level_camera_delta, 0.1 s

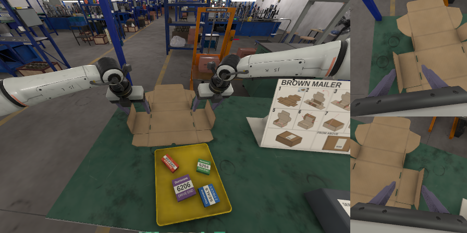R 147 396 447, -7 94 34, 99 3 13, 90. L -184 396 422, 2 94 34, 100 -3 2, 90. Base. Head 0 46. Camera 485, 0 72 70, 100 0 0

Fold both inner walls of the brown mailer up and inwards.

R500501500500500501499 L500501500500500499499 B500500500 E500500
